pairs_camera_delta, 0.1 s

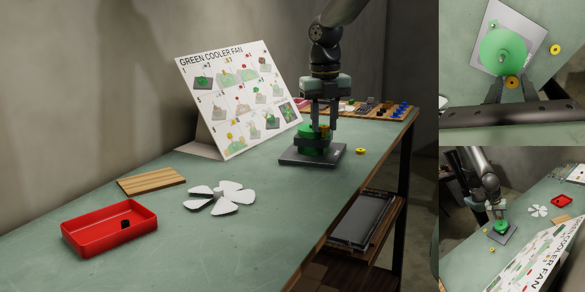R 255 -50 1039, 7 94 32, 99 -10 8, 33. Base. Camera 404, -7 -94 -33

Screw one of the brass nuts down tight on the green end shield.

rotation rx=-1.8 ry=-25.3 rz=-8.7 | base forward=+0 left=+0 turn_left=+0.0
